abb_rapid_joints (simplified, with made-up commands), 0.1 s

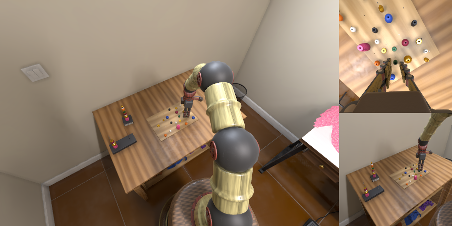R joints 6 38 32 73 1 37 -86, 675 -64 54, 0 1 -100, 98 -19 -1, 26. Torso joints 256. Base. Camera 52 177 977, 57 -11 -81, -18 -98 0
MoveAbsJ [5.9,37.8,32.3,73.0,0.7,36.9,-85.5], v10, fine, tool0;
g_MoveTo 25.7;
Set_torso [255.8];
Set_base [0.0,0.0,0.0];

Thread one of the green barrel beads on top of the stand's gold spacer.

MoveAbsJ [5.8,37.7,32.4,73.1,0.3,36.6,-85.0], v10, fine, tool0;
Set_base [0.2,-0.1,0.0];
